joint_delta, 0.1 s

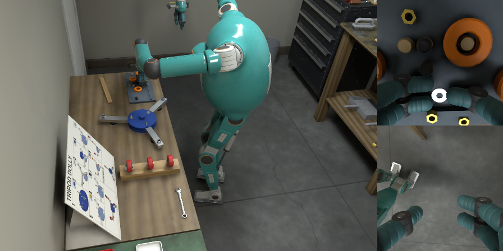R joints 70 97 -41 131 -69 96 -62, 307 -310 210, 0 0 -100, 47 -88 0, 40, tips 0 -29 145, 12 28 146, -12 28 146. L joints 84 34 -76 88 -98 84 -4, 461 38 10, 0 0 -100, 26 -97 0, 12, tips 0 15 129, 12 -13 129, -12 -15 130. Torso joints 482. Base. Camera 46 1694 1187, 6 -75 -66, -99 -13 5

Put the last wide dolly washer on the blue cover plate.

R501500501500500500500499t500500500i500500500m500501500 L502501500501501501501497t500498500i500500500m500501500
